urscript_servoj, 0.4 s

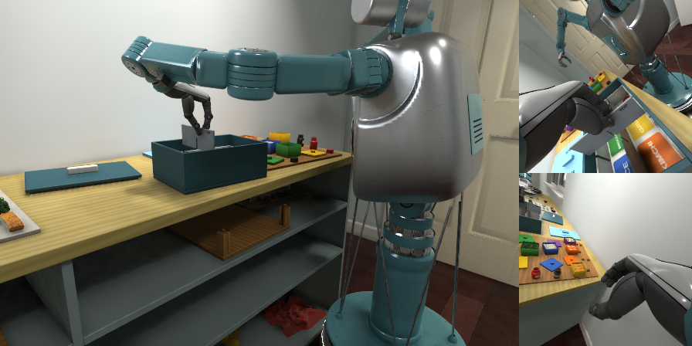R joints -3 147 -22 94 31 57 100, 499 -372 1042, -5 32 -95, 81 57 15, 48, tips 15 15 124, 21 78 126, 4 78 125. L joints 87 79 -65 71 131 -108 -95, 416 472 942, -4 -17 -98, 12 98 -17, 0, tips 15 -42 123, 24 -53 126, 7 -53 125. Torso joints 197. Base. Camera -266 1022 1068, 63 -73 -27, -75 -66 2
servoj([-0.0480, 2.5648, -0.3756, 1.6393, 0.5365, 1.0002, 1.7369]) # right
rq_move(128) # right
set_thumb([0.015, 0.015, 0.124]) # right
set_index([0.021, 0.078, 0.126]) # right
set_middle([0.004, 0.078, 0.125]) # right
servoj([1.5105, 1.3826, -1.1271, 1.2385, 2.2914, -1.8874, -1.6612]) # left
rq_move(255) # left
set_thumb([0.015, -0.042, 0.123]) # left
set_index([0.024, -0.053, 0.126]) # left
set_middle([0.007, -0.053, 0.125]) # left
set_torso([0.197])
set_base([0.000, 0.000, 0.0000])

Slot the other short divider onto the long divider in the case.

rq_move(127) # right
set_thumb([0.016, 0.015, 0.124]) # right
set_middle([0.004, 0.079, 0.125]) # right
servoj([1.4749, 1.3901, -1.1357, 1.2456, 2.2946, -1.8532, -1.6966]) # left
set_thumb([0.024, -0.088, 0.090]) # left
set_index([0.016, -0.025, 0.110]) # left
set_middle([0.004, -0.029, 0.109]) # left
set_base([0.000, 0.000, -0.0001])
